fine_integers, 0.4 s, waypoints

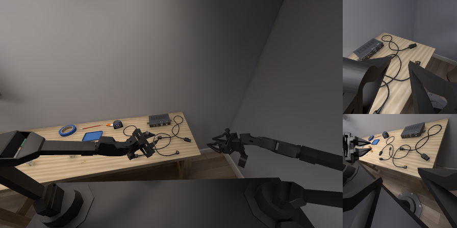R 269 -217 233, 46 69 -56, 71 -66 -23, 66. L 330 78 200, 68 -54 -49, -72 -59 -36, 32. Camera -121 -2 720, 79 -2 -61, -2 -100 0
26882,-21690,23272,-22285,-8125,-10101,6600,32988,7808,20034,22312,-13588,15159,3200

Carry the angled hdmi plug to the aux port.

26872,-21699,23267,-22287,-8115,-10098,6600,35174,1441,17042,27664,-5231,15907,3226
